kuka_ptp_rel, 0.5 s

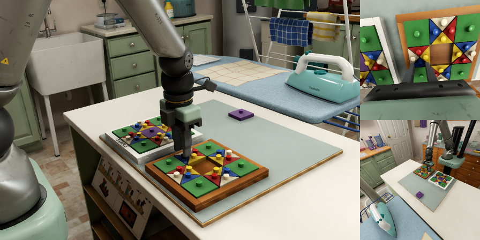R joints 36 27 37 125 -27 36 20, 446 -32 63, 0 1 -100, 0 -100 -1, 28. Torso joints 540. Base. Camera 35 -686 473, 49 78 -40, 83 -56 -7

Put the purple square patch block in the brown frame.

PTP_REL {A1 -9.54, A2 6.80, A3 -2.76, A4 -13.80, A5 -1.74, A6 5.04, A7 4.41}
